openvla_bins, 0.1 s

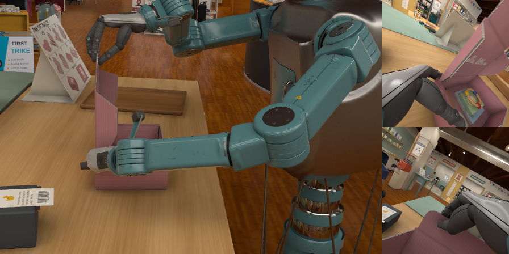R -210 -157 1191, -47 88 -3, -85 -46 -27, 0, tips 16 38 124, 22 51 125, 3 51 124. L -174 72 1222, 19 8 98, 98 -13 -18, 96, tips 15 12 123, 22 -106 124, 4 -107 126. Base. Camera 1310, 6 -95 -31

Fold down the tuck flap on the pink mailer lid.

133 129 129 127 125 138 0 128 128 128 128 128 128 128 128 128 128 128 128 128 128 128 255 128 128 128 128 128 128 128 128 128 128 128 128
